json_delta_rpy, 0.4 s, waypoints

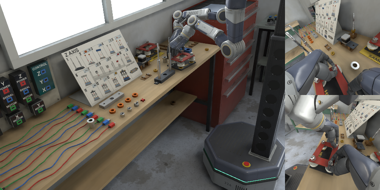R 460 54 79, -52 10 -85, 19 98 0, 5, tips 15 33 125, 15 62 126, 7 43 74, -10 40 66, -21 39 59. L 469 158 80, 30 -9 -95, -30 -95 0, 6, tips 15 -32 124, 15 -62 126, 7 -44 74, -9 -40 66, -21 -39 60. Base. Camera -336 1414 698, 56 -65 -51, -79 -61 -8

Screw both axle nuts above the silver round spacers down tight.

{"right": {"position": {"x": -0.8, "y": 0.8, "z": 0.0}, "grip": 0.00, "thumb": {"thumb_x": 3.8, "thumb_y": 30.4, "thumb_z": -13.8}, "index": {"index_x": 5.1, "index_y": -28.5, "index_z": -13.2}, "middle": {"middle_x": 0.0, "middle_y": 0.0, "middle_z": -3.0}, "ring": {"ring_x": 0.0, "ring_y": 0.0, "ring_z": -3.0}, "little": {"little_x": 0.0, "little_y": 0.0, "little_z": -2.0}}, "left": {"position": {"x": -0.5, "y": 0.5, "z": -0.3}, "rotation": {"roll": 0.0, "pitch": 0.1, "yaw": -4.4}, "grip": 0.00, "thumb": {"thumb_x": 3.1, "thumb_y": -28.5, "thumb_z": -12.9}, "index": {"index_x": 5.3, "index_y": 28.8, "index_z": -13.8}, "middle": {"middle_x": 0.0, "middle_y": 0.0, "middle_z": -3.0}, "ring": {"ring_x": 0.0, "ring_y": 0.0, "ring_z": -3.0}, "little": {"little_x": 0.0, "little_y": 0.0, "little_z": -3.0}}, "base": {"forward": 0.1, "left": 0.0, "turn_left": 0.0}}
